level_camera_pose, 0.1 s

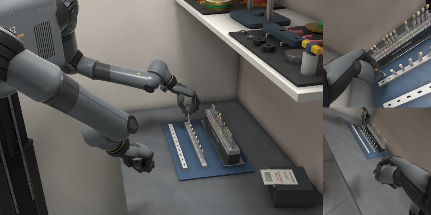R -94 647 882, 1 100 0, 78 0 62, 0, tips 36 77 95, 30 110 121, 6 41 65, -13 37 59. L 82 708 1394, 7 100 1, -98 7 -20, 8, tips 24 -40 124, 24 -53 123, 6 -76 125, -15 -76 121. Base. Camera 804, -2 44 90, 100 4 0
R477662470501600500578500562000t500500500i500500500m500500500r500500500 L520677599507600501402507480008t500500500i500500500m500500500r500500500 B500500500

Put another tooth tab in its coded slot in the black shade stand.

L523667595507600501402507480000t501490496i499512494
